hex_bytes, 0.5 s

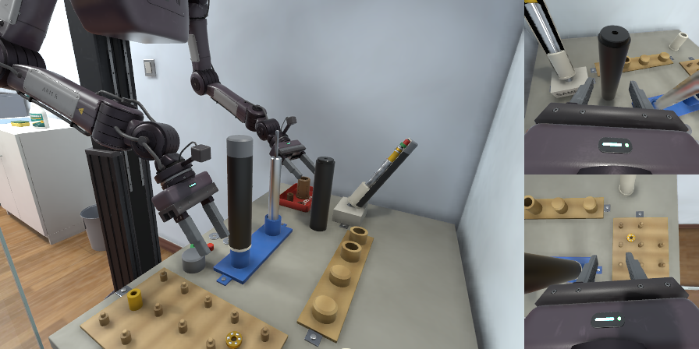R -83 281 413, 51 83 -24, -44 1 -90, 51. L 144 261 756, 57 50 -66, -76 0 -65, 66. Base. Camera 420, 1 34 94, 100 -3 0

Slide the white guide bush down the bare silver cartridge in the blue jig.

D5C9C0A2C8199D67EC7407FF7FD804800800800667800800800
